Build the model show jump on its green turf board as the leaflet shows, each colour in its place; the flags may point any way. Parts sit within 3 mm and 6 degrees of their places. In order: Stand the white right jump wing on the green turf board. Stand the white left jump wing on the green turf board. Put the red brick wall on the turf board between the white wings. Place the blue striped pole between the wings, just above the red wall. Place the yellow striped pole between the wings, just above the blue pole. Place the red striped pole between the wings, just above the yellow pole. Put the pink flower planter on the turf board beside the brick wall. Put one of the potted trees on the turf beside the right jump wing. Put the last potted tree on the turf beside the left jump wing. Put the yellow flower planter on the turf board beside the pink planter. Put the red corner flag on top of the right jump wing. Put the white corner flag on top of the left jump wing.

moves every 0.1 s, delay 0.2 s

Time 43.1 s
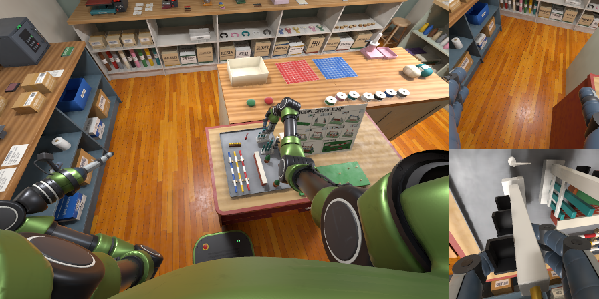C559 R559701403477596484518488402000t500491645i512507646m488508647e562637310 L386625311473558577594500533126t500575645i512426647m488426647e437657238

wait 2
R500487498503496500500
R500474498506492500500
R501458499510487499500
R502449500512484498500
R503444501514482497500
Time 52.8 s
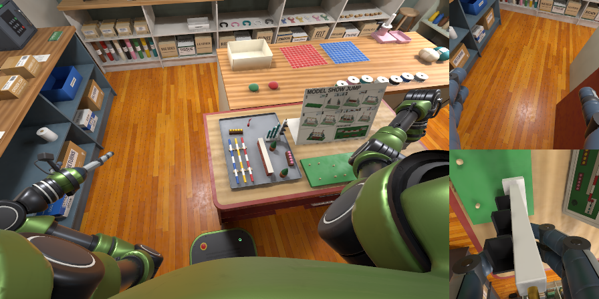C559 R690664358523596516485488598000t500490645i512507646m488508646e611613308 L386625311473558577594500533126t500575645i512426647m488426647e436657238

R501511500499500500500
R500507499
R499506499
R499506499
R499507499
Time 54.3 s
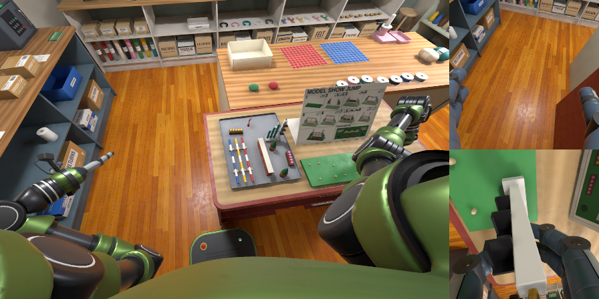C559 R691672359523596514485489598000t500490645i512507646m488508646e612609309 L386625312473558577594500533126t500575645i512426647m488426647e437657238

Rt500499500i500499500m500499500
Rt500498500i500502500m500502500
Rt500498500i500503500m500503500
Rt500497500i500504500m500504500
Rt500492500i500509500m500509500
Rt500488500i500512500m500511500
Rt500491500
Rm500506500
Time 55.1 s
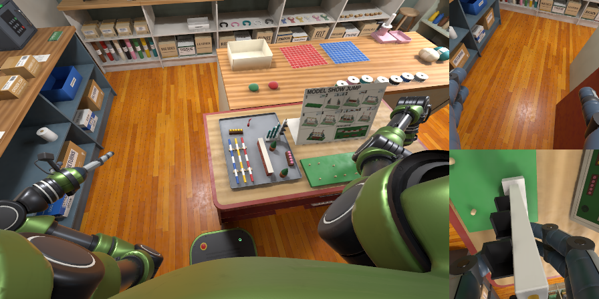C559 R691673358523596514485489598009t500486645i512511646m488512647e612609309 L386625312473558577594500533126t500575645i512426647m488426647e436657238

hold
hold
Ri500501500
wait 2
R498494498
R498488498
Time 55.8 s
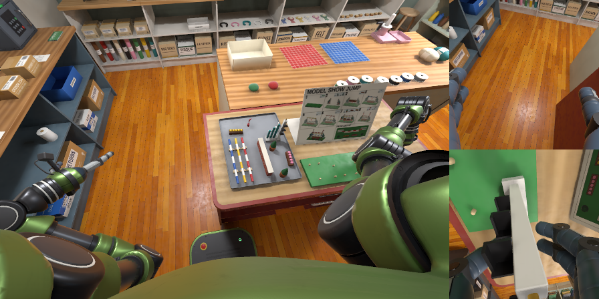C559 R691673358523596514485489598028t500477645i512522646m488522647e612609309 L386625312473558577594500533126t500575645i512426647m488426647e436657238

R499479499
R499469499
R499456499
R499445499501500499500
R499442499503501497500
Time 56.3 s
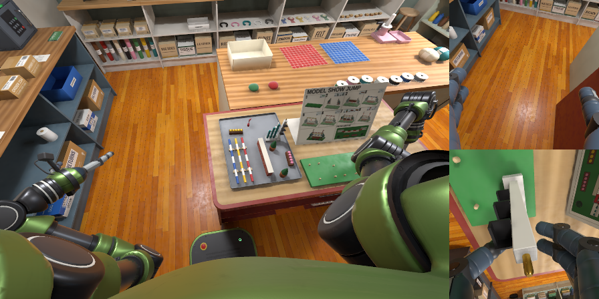C559 R691666358523596514485489598028t500477645i512522646m488522647e612610309 L386625311473558577594500533126t500575645i512426647m488426647e436657238

R498447500505502493500
R495461505509505490500
R493474512512507488500
R490485519515511489500
R489492523517514490500
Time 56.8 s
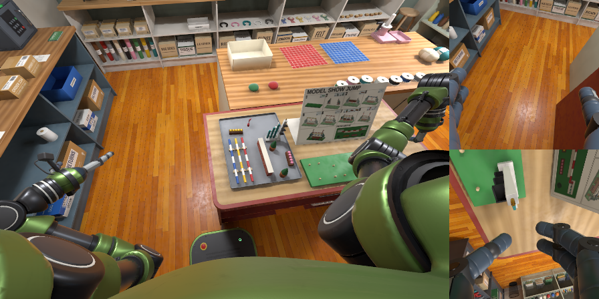C559 R690646360531593520487484598028t500477645i512522646m488522647e611612308 L386625312473558577594500533126t500575645i512426647m488426647e436657238

R487497525518516492500
R486500525518517494500
R485501525518517496500
R484502524518518498500
R482502524518518500500
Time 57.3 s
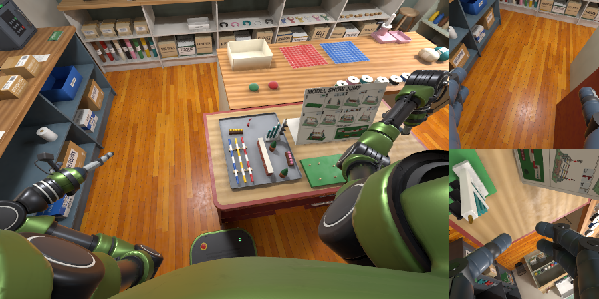C559 R686644371549581533506460591028t500477645i512522646m488522647e604619308 L386625312473558577594500533126t500575645i512426647m488426647e436657238

R481503523518518501500
R479503521518518502500
R477502520518518503500
R474500518518518504500
R472499516518517504500
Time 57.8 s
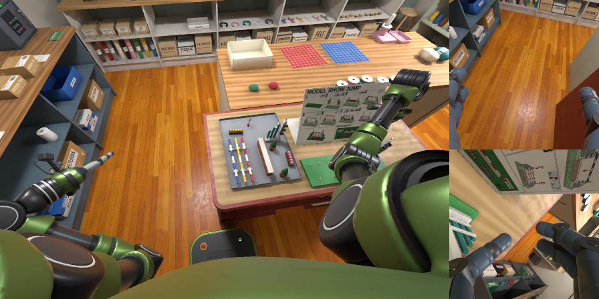C559 R678645381557572538528439574028t500477645i512522646m488522647e599622309 L386625311473558577594500533126t500575645i512426647m488426647e437657238

R469499513518517505500
R468497509518517505500
R467496506518517506500
R466494504518517506500
R465494502517517507500
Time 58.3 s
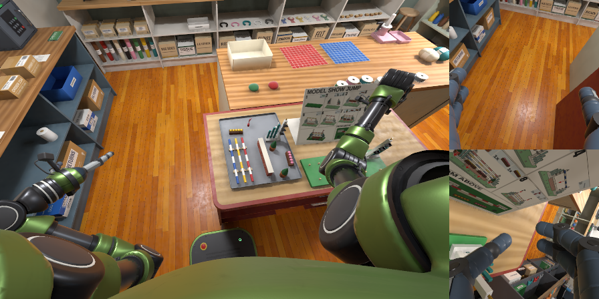C559 R668645386562567541546427550028t500477645i512522646m488522647e594627308 L386625311473558577594500533126t500575645i512426647m488426647e437657238

R466493500516516508500
R475495499511511506500
hold
hold
R499499499
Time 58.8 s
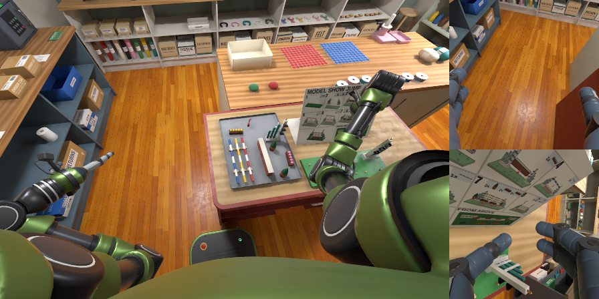C559 R656642387565564541561424523028t500477645i512522646m488522647e588633305 L386625311473558577594500533126t500575645i512426647m488426647e437657238

hold
hold
R487495498505506503500
R475492497510511507500
R464490496513516510500
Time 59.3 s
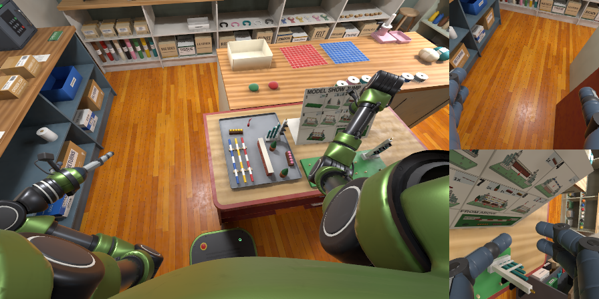C559 R655643387565564541561424522028t500477645i512522646m488522647e587634304 L386625311473558577594500533126t500575645i512426647m488426647e437657238

R461489495514518511500
R460489495514518511500
R460488495514518511500
R461488494514518510500
R462488494514518510500
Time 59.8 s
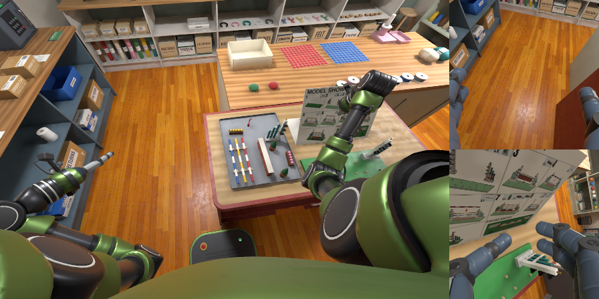C559 R641639386565566538573432494028t500477645i512522646m488522647e582638302 L386625312473558577594500533126t500575645i512426647m488426647e437657238

R463488494514519509500
R463488495514519510500
R462487496514519510500
R462488496513519510500
R462487497512520509500
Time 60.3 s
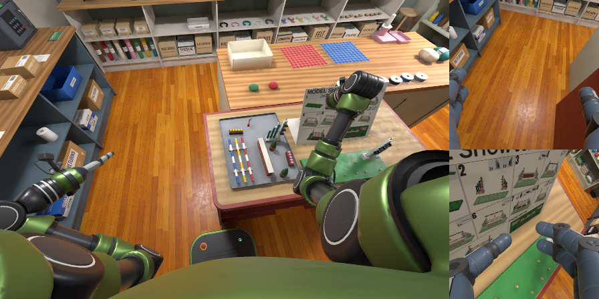C559 R626634384565568534575447462028t500477645i512522646m488522647e575642299 L386625312473558577594500533126t500575645i512426647m488426647e437657238

R462487497511521509500
R462487498511521509500
R462487499510522509500
R462487500509522508500
R461487502509522508500
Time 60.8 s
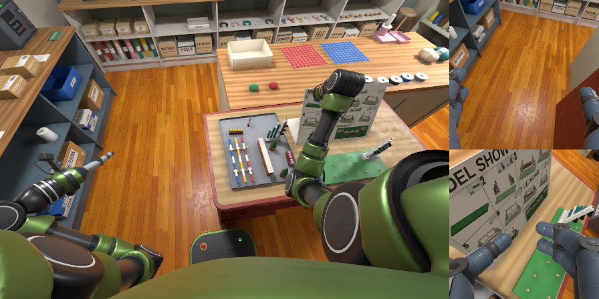C559 R609629382564572525564467431028t500477645i512522646m488522647e567644298 L386625312473558577594500533126t500575645i512426647m488426647e437657238

R460488502508523507500
R460489503508523506500
R459490503507524505500
R458491503506524503500
R456493504505525502500
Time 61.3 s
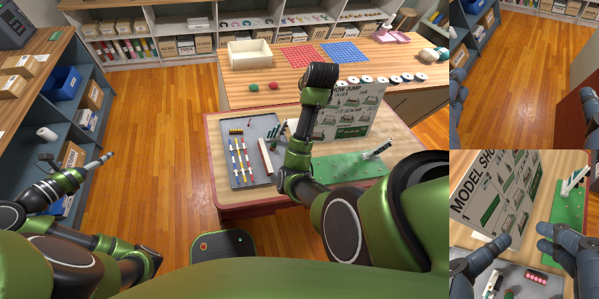C559 R594625383564576514544480412028t500477645i512522646m488522647e560643302 L386625312473558577594500533126t500575645i512426647m488426647e437657238

R454495504505525501500
R452498505505523500500
R451502504504521499500
R455505503503517498500
R463506502503513498500
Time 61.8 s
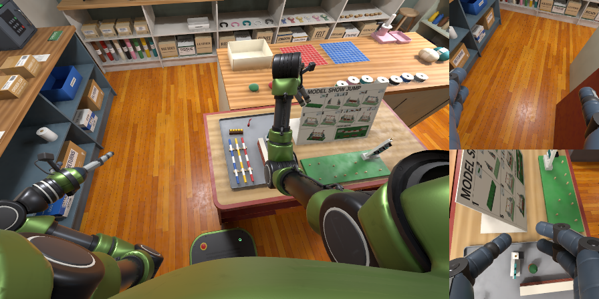C559 R574623385564577497509488401028t500477645i512522646m488522647e547639308 L386625311473558577594500533126t500575645i512426647m488426647e437657238

R476505501502508499500
hold
hold
hold
hold
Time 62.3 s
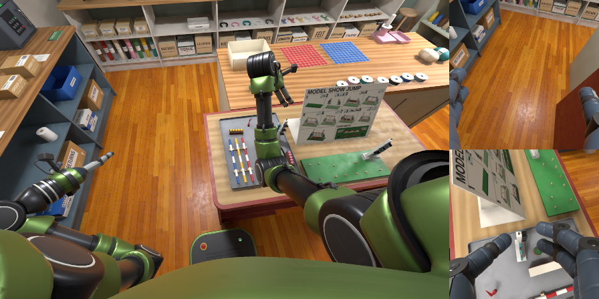C559 R564625386564576491497490401028t500477645i512522646m488522647e541637309 L386625311473558577594500533126t500575645i512426647m488426647e437657238

hold
hold
R502500499
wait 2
R502500499
hold
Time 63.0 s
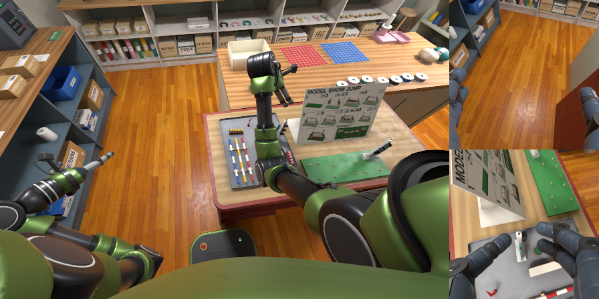C559 R564625386564576491497490401028t500477645i512522646m488522647e541637309 L386625311473558577594500533126t500575645i512426647m488426647e437657238

hold
hold
R500501499 L501501499
R500506499e499506501 L501506499e499507500
R500514499e499515501 L501514499e499515501
R501524499e500523501 L500524499e500524500
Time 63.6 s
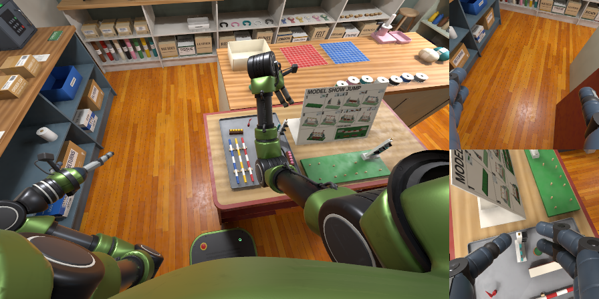C559 R565625386564576491497490401028t500477645i512522646m488522647e542638309 L386625311473558577594500533126t500575645i512426647m488426647e437657238

R501531499e500528499 L500531499e503528499
R501532499e500529498 L500532499e504529498
R501531499e500529499 L501531498e503528498
R501529499e500528500 L501529498e501528499
R501528499e500528501 L501527499e500528500
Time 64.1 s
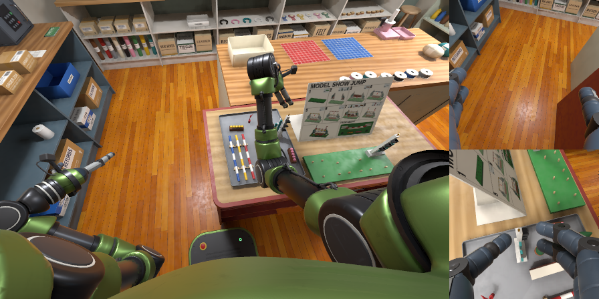C559 R565627386564576491497490401028t500477645i512522646m488522647e542638309 L386626311473558577594500533126t500575645i512426647m488426647e439657237

R500527499e500527501 L500526499e498528501
R500525499e499526501 L500525499e498527501
R500522499e499525503 L500522499e495527502
R501514499e499519504 L501515499e494522503
R501507499
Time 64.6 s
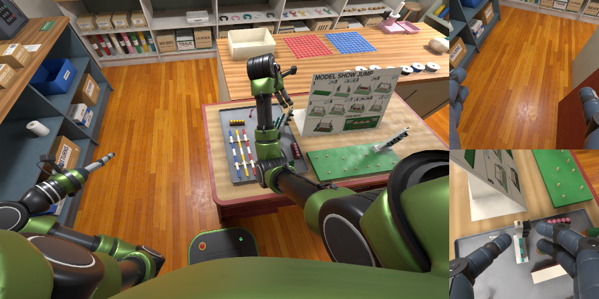C559 R565627386564576491497490401028t500477645i512522646m488522647e542637309 L386626311473558577594500533126t500575645i512426647m488426647e438656238

hold
hold
R501502498
R501512499
R500524500499501500500 L500500499
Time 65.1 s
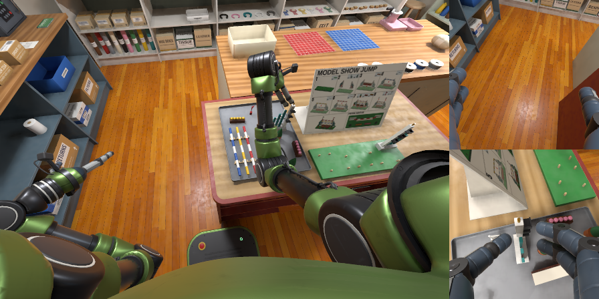C559 R565625386564576491497490401028t500477645i512522646m488522647e541637310 L386625311473558577594500533126t500575645i512426647m488426647e437657238

R500534500
R500538500
R501539499
R501538499
R501533498
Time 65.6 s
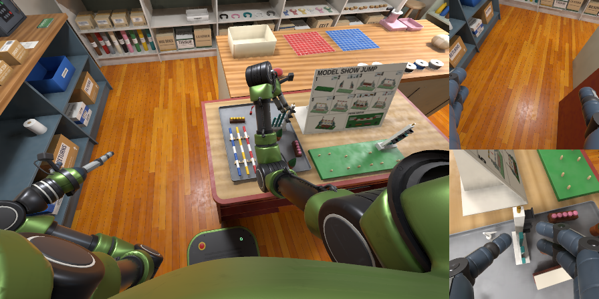C559 R565636386564576489496489401028t500477645i512522646m488522647e542640306 L386625311473558577594500533126t500575645i512426647m488426647e437657238

R501528499
R500520499
R500515499t500503500i500496500m500496500
R500509499t500504500m500495500
R501506499i500496500
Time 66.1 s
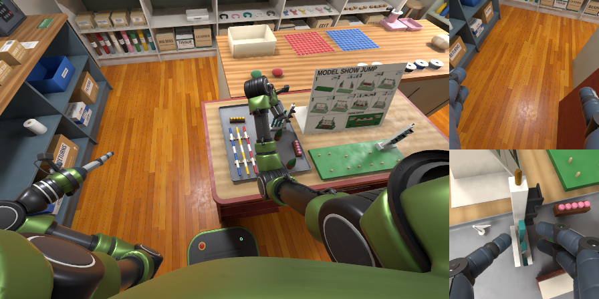C559 R565648386564576489496489401028t500477645i512522646m488522647e543644300 L386625311473558577594500533126t500575645i512426647m488426647e437657238

Rt500504500i500496500m500495500
Rt500504500i500496500m500495500
Ri500496500m500495500
Rt500504500i500496500m500495500
Rt500504500i500496500m500495500
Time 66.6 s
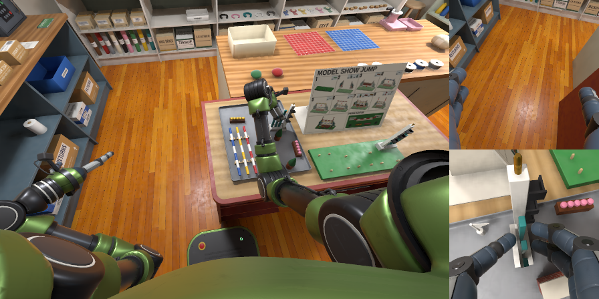C559 R565650386564576490496489401016t500483645i512516646m488515647e544645299 L386625311473558577594500533126t500575645i512426647m488426647e437657238

Ri500496500m500495500
Rt500504500i500495500m500495500
Rt500504500i500495500m500495500
Ri500495500m500495500
Rt500499500i500495500m500500499
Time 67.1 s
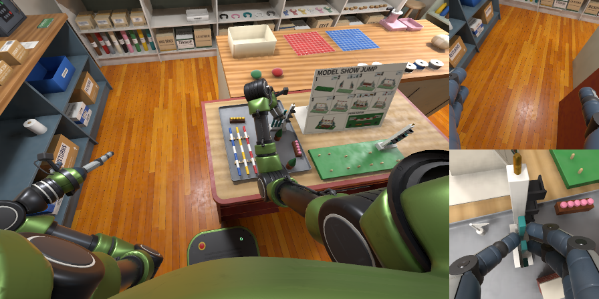C559 R565650386564576490496489401005t500487645i512510646m488508647e544645299 L386625311473558577594500533126t500575645i512426647m488426647e437657238

Rt500501500i500499500m500498499
Rt500507497i500496498m500494497
Rt500514494i500493496m500490496
Rt500516493i500490495m500488495
Rt500514493i500490495
R500497499t500513494m500488495
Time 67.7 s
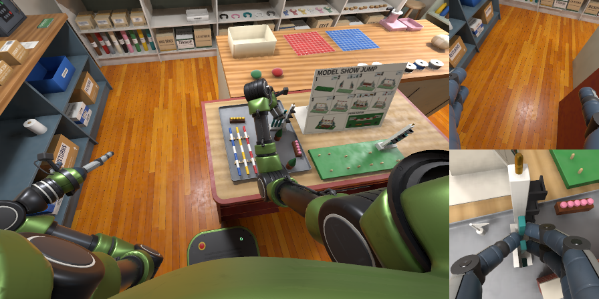C559 R565650386564576490496489401001t500489645i512507646m488507647e544645299 L386625311473558577594500533126t500575645i512426647m488426647e437657238

R500494499
R500489499
R500485499
R500480499
R501477499
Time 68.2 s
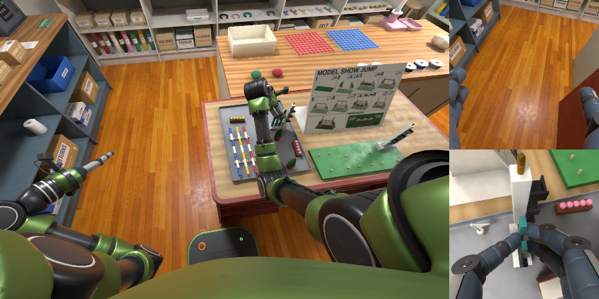C559 R565649386564576489496489401000t500490645i512507646m488507647e544644299 L386625311473558577594500533126t500575645i512426647m488426647e437657238

R501480499
R501487499
hold
hold
hold
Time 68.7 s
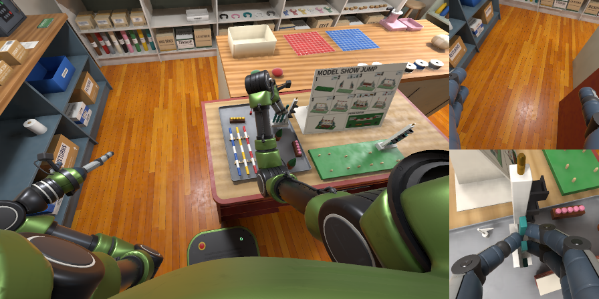C559 R565641386564576490496490401000t500490645i512507646m488507647e543643302 L386625311473558577594500533126t500575645i512426647m488426647e437657238

hold
R500498499 L501498499
R500494499e500494500 L501494499e500494500
R500487499e500488500 L501487499e500488500
R501480499e500480500 L500480499e500480500
R501474499e500475500 L500474499e499475501
R501468499e500471502 L500468499e496472502
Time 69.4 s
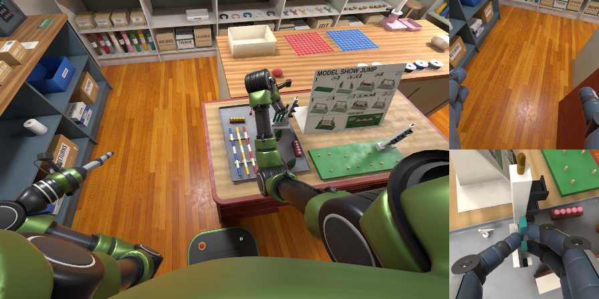C559 R565641386564576490496489401000t500490645i512507646m488507647e543642302 L386625311473558577594500533126t500575645i512426647m488426647e437656238

R500466499e499470503 L501466499e495471503
R500467499e499471502 L501467499e496472502
R500470499e499472501 L501470499e498472501
R501471499e500472500 L501471499e499472500
R501471499e500472500 L501471498e500472500
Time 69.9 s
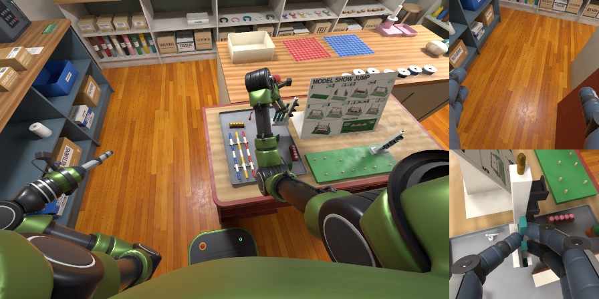C559 R565639386564576490496489401000t500490645i512507646m488507647e543642303 L386623311473558577594500533126t500575645i512426647m488426647e435657239

R501472499e500472500 L501472498e501472500
R501472499e500472500 L500472498e500472500
R500472499e500472500 L500472499e500472500
R500471499e500472500 L500471499e499472501
R500471499e500472500 L501471499e499472500
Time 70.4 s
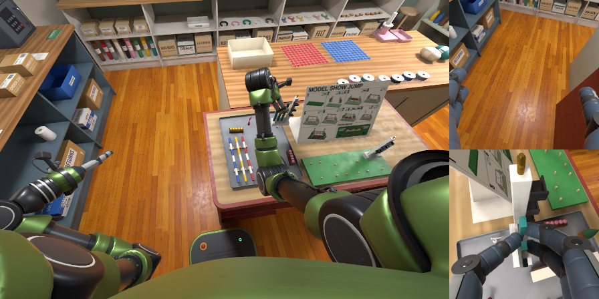C559 R565639386564576490496489401000t500490645i512507646m488507647e543641303 L386623311473558577594500533126t500575645i512426647m488426647e435655239

R501471499e500472500 L501472499e500472500
R501472499e500472500 L501473499e501472500
R501473499e500472500 L501473499e501472500
R501472499e500472500 L501472499e500472500
R501472499e500472500 L500471499e499472500
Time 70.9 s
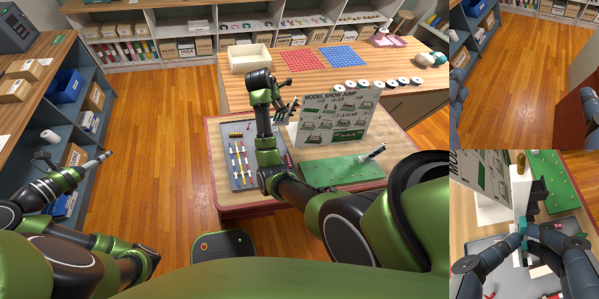C559 R565639386564576490496489401000t500490645i512507646m488507647e543641303 L386623311473558577594500533126t500575645i512426647m488426647e436655239

R500472499e500472500 L500472499e500472500
R500475499e500473498 L500475499e503472499
R500481499i500489495e500477497 L501481498e506476497
R501488499e500485497 L501488498e505484498
hold
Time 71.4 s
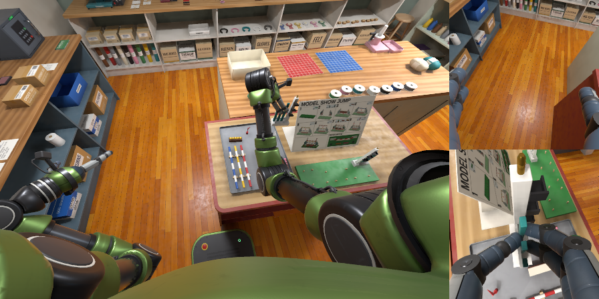C559 R565640386564576490496489401000t500490645i512507646m488507647e543642303 L386623311473558577594500533126t500575645i512426647m488426647e436657239

hold
hold
R500498499
R502496497
R506495494
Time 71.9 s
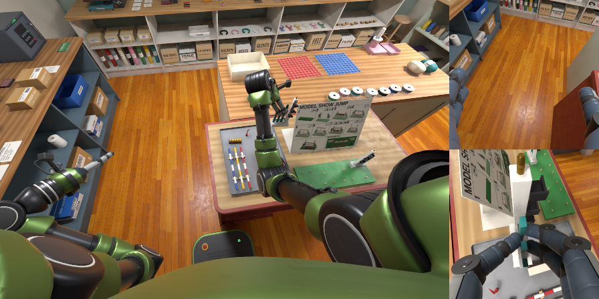C559 R565641386564576490496489401000t500490645i512507646m488507647e543643302 L386625311473558577594500533126t500575645i512426647m488426647e437657238

R514502487
R523511480
R532524473
R538534467
R541541465500499499500
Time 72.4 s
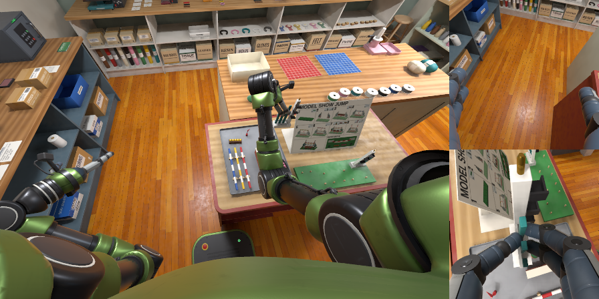C559 R569643382564576490496490401000t500490645i512507646m488507647e546646297 L386625311473558577594500533126t500575645i512426647m488426647e437657238

R542544464
R542545465500498499500
R541546465500497500500
R540546465500496500500
R539546463499496500500
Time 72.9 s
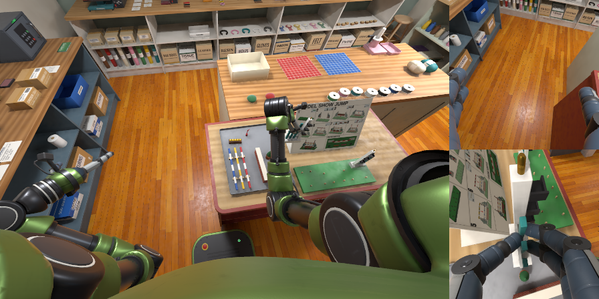C559 R584658370565576490497489401000t500490645i512507646m488507647e551653281 L386625311473558577594500533126t500575645i512426647m488426647e437657238

R538546462499495500500
R538545461499495500500
R537542463500495500500
R535537467500496500500
R530530473500497500500
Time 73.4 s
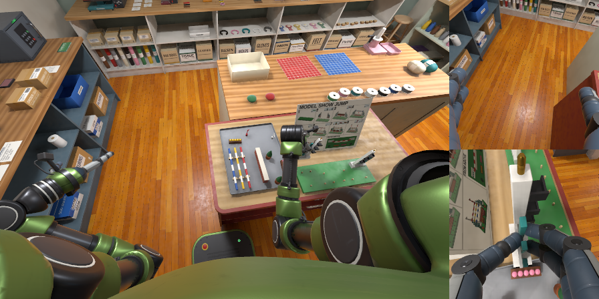C559 R600677356565576493504488401000t500490645i512507646m488507647e554657260 L386625312473558577594500533126t500575645i512426647m488426647e437657238

R524523479
R516514487500498500500
hold
hold
hold
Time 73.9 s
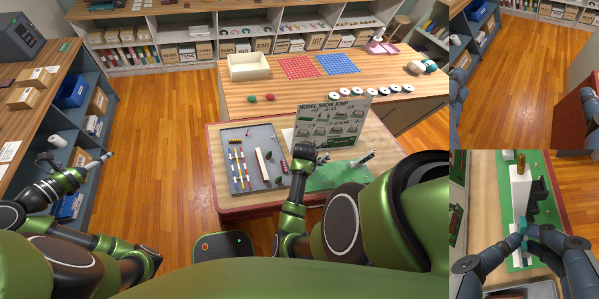C559 R612689346565576496508488401000t500490645i512507646m488507647e552657249 L386625312473558577594500533126t500575645i512426647m488426647e437657239

hold
R499504498
R499509498499500500500
R499512498
R499511499
R500509499
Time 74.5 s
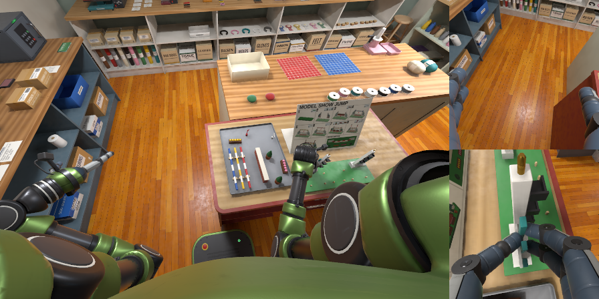C559 R612691345565576496509487401000t500490645i512507646m488507647e551657249 L386625312473558577594500533126t500575645i512426647m488426647e437657239

R500507499
R500507499
R500507499
R499508499
R499508499
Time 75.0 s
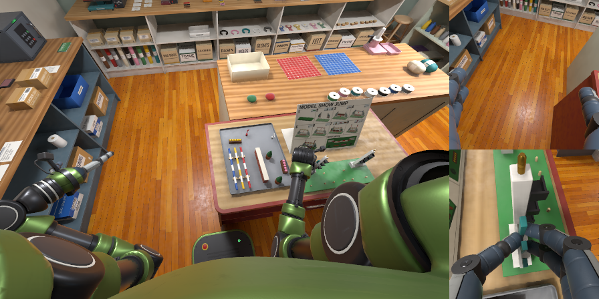C559 R612695345565576496509487401000t500490645i512507646m488507647e551657248 L386625312473558577594500533126t500575645i512426647m488426647e437657239

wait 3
Rt500509496i500491496m500491496
Rt500503499i500497499m500497499
Rt500499500i500501500m500501500
Rt500498500i500502500m500502500
Rt500497500i500503500m500503500
Rt500496500i500504500m500504500
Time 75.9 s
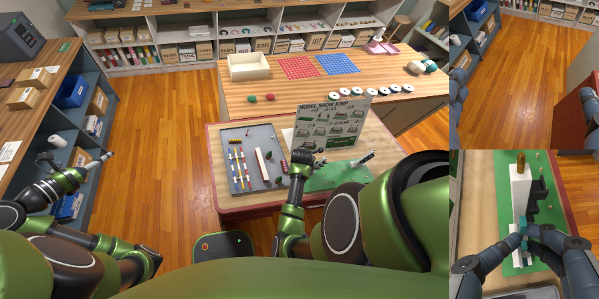C559 R612697346565576496509487401002t500489645i512508647m488508647e551657248 L386625312473558577594500533126t500575645i512426647m488426647e437657239

R501500499t500488500i500512500m500514500
Rt500490500m500512500
Rt500493500i500509500
hold
hold
